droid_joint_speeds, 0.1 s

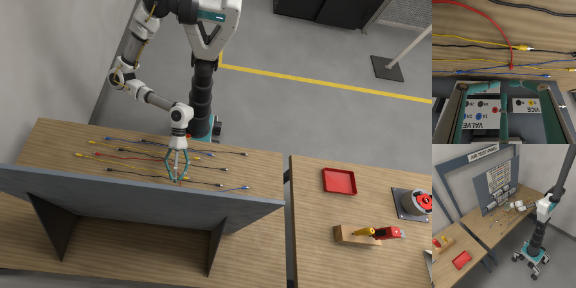R joints 23 30 -66 115 -12 -75 8, 577 -52 900, 75 6 -65, 26 89 38, 25, tips 0 -19 200, 17 9 200, -17 9 200. Torso joints 462. Base. Camera 911 23 1964, -45 7 -89, -10 99 13

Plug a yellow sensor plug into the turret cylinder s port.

[0.11, -0.15, -0.06, -0.41, 0.09, 0.27, -0.06, 0.86, 0.000, 0.000, 0.000, 0.000, 0.000, 0.000, 0.000, 0.000, 0.000, 0.000, 0.000, 0.000, 0.00]
